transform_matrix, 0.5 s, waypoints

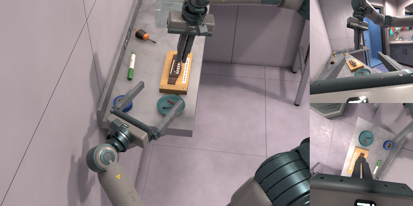R 640 190 148, 17 11 -98, 37 91 17, 6. L 543 312 123, 47 -88 8, -88 -47 0, 128. Camera -264 670 1014, 64 -27 -72, -43 -90 -4
right matrix: -0.912 0.373 0.170 0.640 0.395 0.912 0.114 0.190 -0.112 0.171 -0.979 0.148; gripper: 0.006
left matrix: -0.043 -0.880 0.473 0.543 0.072 -0.475 -0.877 0.312 0.996 -0.003 0.084 0.123; gripper: 0.128

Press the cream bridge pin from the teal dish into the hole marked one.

right matrix: -0.755 0.006 0.656 0.718 0.075 0.994 0.076 0.155 -0.652 0.107 -0.751 0.096; gripper: 0.000
left matrix: -0.043 -0.881 0.472 0.542 0.073 -0.474 -0.878 0.318 0.996 -0.003 0.084 0.123
